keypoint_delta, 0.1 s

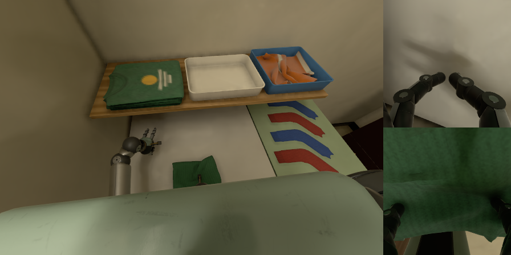R 43 830 51, 0 100 -1, 99 0 11, 120, tips 0 -70 145, 23 103 129, 0 68 146, -23 102 129. L -238 757 324, 11 92 37, 9 37 -93, 4, tips 0 12 145, 23 -102 130, 0 -10 147, -23 -103 129. Base. Head -6 59. Camera 1603, 0 86 52, 100 0 0

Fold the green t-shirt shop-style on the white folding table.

R500502499505501499496501498t500500499i500500500m500498501r500500500 L500500500500502496499499504t500500500i500499499m500500500r500500500 B500500500
